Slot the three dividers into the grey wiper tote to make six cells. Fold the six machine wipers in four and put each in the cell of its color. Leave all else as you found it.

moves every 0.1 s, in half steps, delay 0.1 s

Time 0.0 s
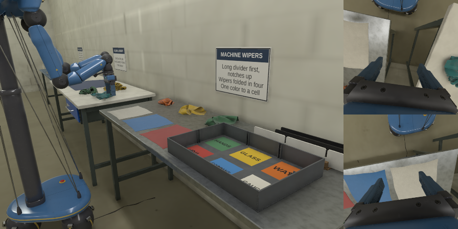C516 R392582670500600500447500585094e328549628 L366581761500600500447500585094e295540728

hold
B500499500
B500497501
B500494501
B500490502
B500486502
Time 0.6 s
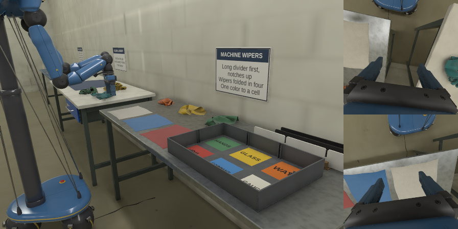C516 R392582669500600500447500585094e330549626 L366581760500600500447500585094e296540726

B500483503
B500481504
B501478505
B501474505
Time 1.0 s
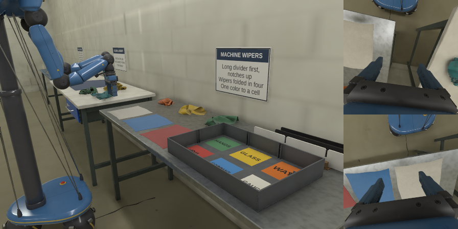C516 R397582663500600500446500584094e335549620 L369581754500600500446500584094e300540719

R500500500 B500471505
B500469506
B501467506
B501463507
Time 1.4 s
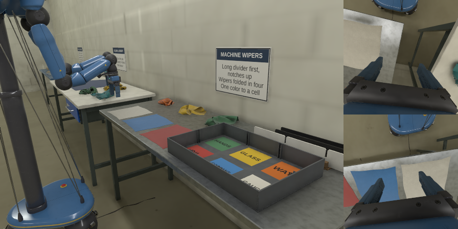C516 R403582655500600500445500583094e343549610 L375581745500600500445500583094e306540708

B500460508
B500458508
B501456508
B501453509
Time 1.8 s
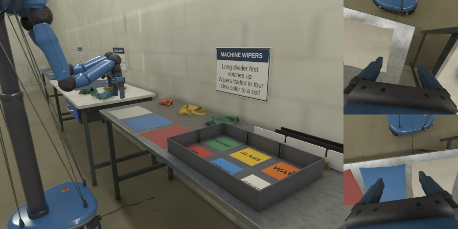C516 R413582643500600500443500582094e354549596 L382581732500600500443500582094e315540693

B501451510
B501449510
B501447510
B501445510
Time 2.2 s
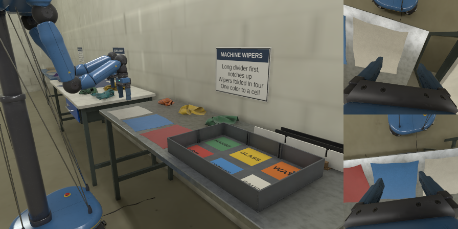C516 R424582630500600500441500580094e364549584 L391581719500600500441500581094e323540681

B501444510
B501442511
B501441512
B501440512
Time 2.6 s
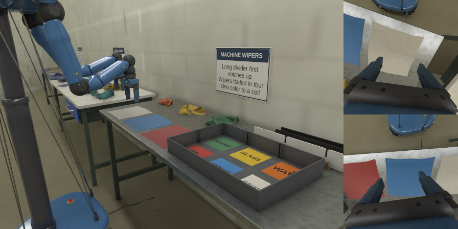C516 R440582612500600500438500578094e384549561 L404581700500600500438500578094e339540656

B501439511
B501437512
B502436512
B502436512
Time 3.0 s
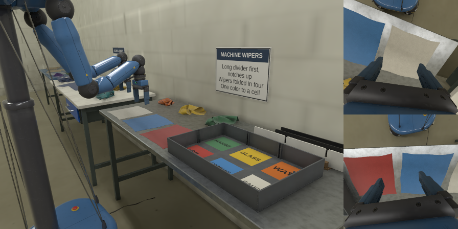C516 R457582596500600500435500576094e403549542 L417581682500600500435500576094e354540636

B501436512
B501435513
B501435513
B501435512
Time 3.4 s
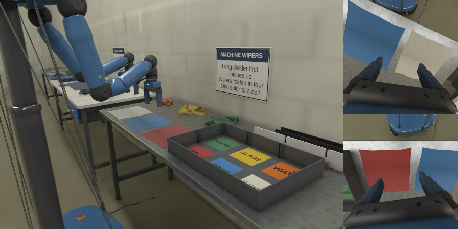C516 R475582579500600500432500573094e423549524 L432581663500600500432500573094e371540615

B501435512
B502435512
B502436513
B501437512
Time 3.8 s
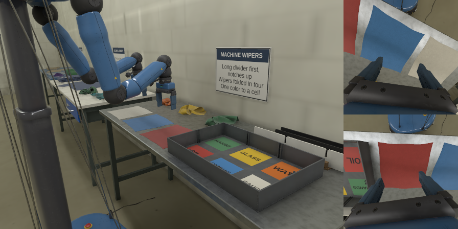C516 R493582562500600500429500571094e444549505 L447581645500600500429500571094e388540595

B501438512
B501438512
B501439512
B501441511
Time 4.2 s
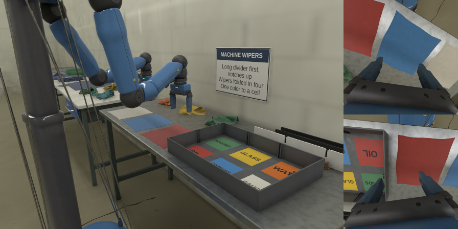C516 R509582550500600500427500568094e459549493 L461581631500600500427500568094e401540581

B501442511
B501443511
B501445510
B501448510
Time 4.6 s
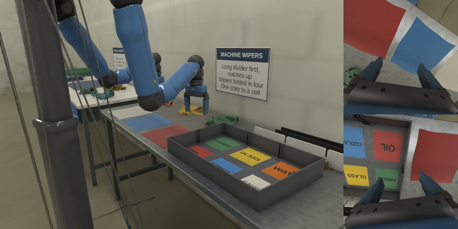C516 R529582535500600500424500565094e483549474 L477581614500600500424500566094e422540560

B501449510
B501451509
B501453509
B501456509
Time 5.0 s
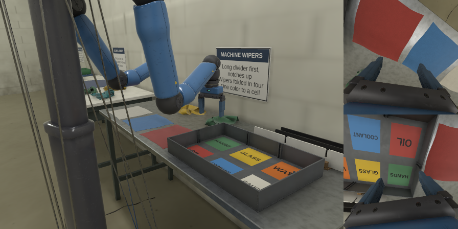C516 R543582525500600500423500563094e497549465 L489581603500600500423500564094e433540549

B501459508
B500461507
B500463507
B500466506
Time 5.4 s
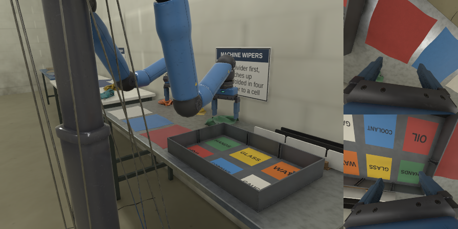C516 R557582516500600500421500561094e511549455 L501581593500600500421500562094e446540537

B501469506
B501472505
L498500501 B500475505
B500478504
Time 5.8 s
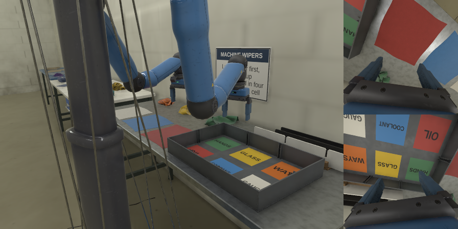C516 R568582509500600500420500560094e525549447 L510581584500600500420500560094e457540527

B500481504
B500484503
B500487503
B500490502
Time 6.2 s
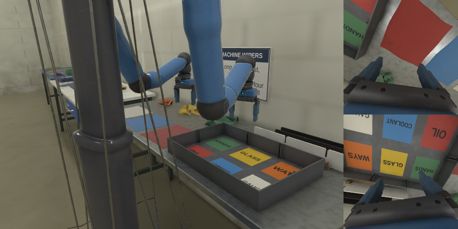C516 R573582506500600500419500559094e531549443 L515581580500600500419500559094e462540523

B500494501
B500497500
hold
hold
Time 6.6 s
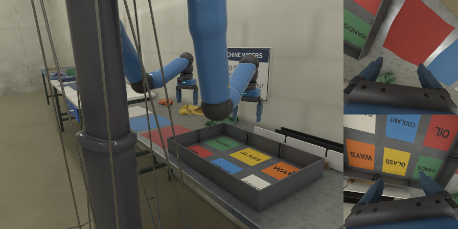C516 R575582504500600500419500559094e532549442 L517581579500600500419500559094e464540522

hold
hold
hold
R509502498500496500460
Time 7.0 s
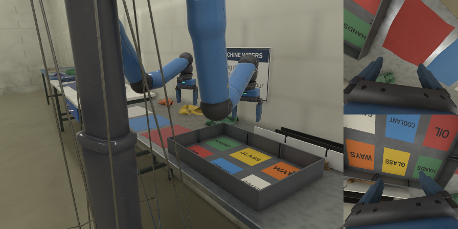C516 R575582505500600500419500559094e532549442 L516581579500600500419500559094e464540522

R516504495500490500460
R525506493500484500460
R533508494500480500500
R542512492500476500460
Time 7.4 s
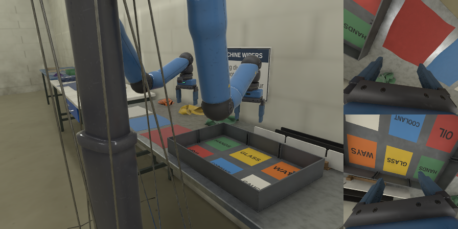C516 R579583503500600500414500551076e534548443 L517581579500600500419500559094e464540522

R550514488500472500461
R553514486500470500500
R554514487500468497500
R552516488500468497500
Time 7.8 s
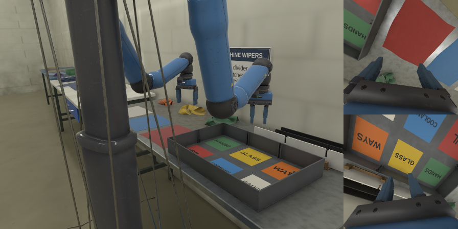C516 R590587501499600500405499531030e538547444 L517581579500600500419500559094e464540522

R551514487500470500500
R551514487500470500500
R552514488499470498500
R552514488500470497500
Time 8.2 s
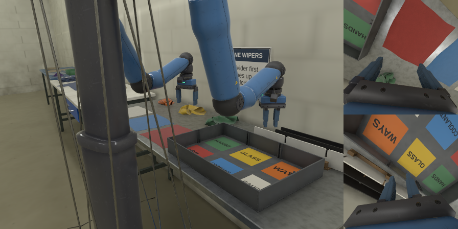C516 R602590498500600500400500508030e544546446 L517581579500600500419500559094e464540522

R552514488502468499500
R551514487500468500500
R552514488500470500500
R552516488499470498500
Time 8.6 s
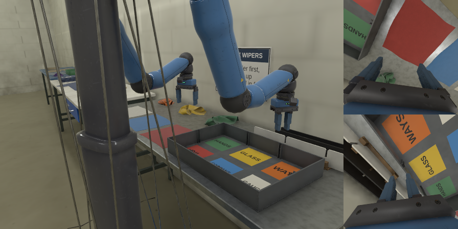C516 R614594496499600500401499483030e551543448 L517581579500600500419500559094e464540522

R552514488500468497500
R551514487502468499500
R551514487500470500500
R545512489499474498500
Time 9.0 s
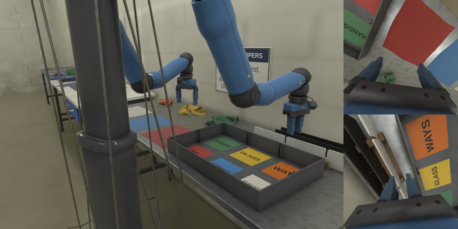C516 R625597493500600500408500460030e559539450 L517581579500600500419500559094e464540522

R536508491499478498500
R528506493500484500500
R517504496502490499500
R509502498
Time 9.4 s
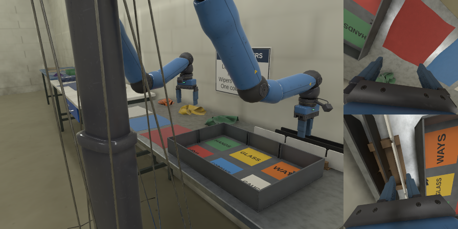C516 R633599491500600500415500447030e564537451 L517581579500600500419500559094e464540522

R502500499500498500500
hold
hold
R499508498
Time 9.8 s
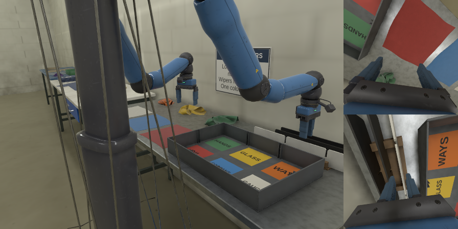C516 R634599491500600500416500445030e564536451 L517581579500600500419500559094e464540522

R497520497
R497530497
R499538496
R500542497
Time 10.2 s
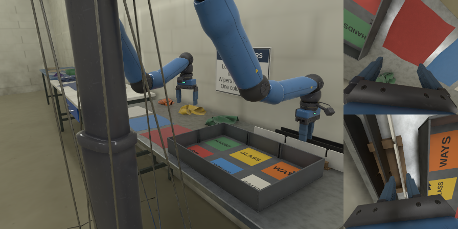C516 R633605490500600500416500445030e564536451 L517581579500600500419500559094e464540522

R499540498499502498500
R500532500
R500522500500500500500
R500510500
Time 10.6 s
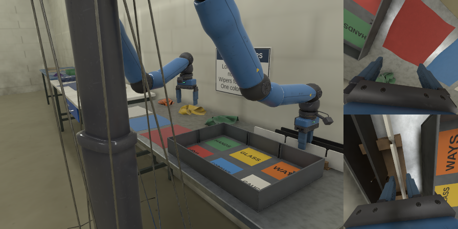C516 R633613490500600500416500446030e566535452 L517581579500600500419500559094e464540522

hold
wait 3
R499500498500500500470
hold
hold
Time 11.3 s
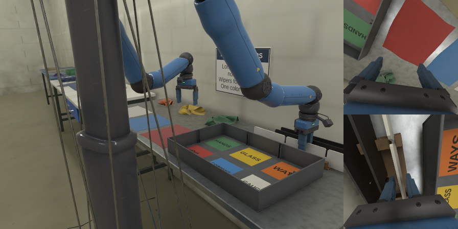C516 R633614490500600500416500446030e566535452 L517581579500600500419500559094e464540522

hold
hold
hold
hold
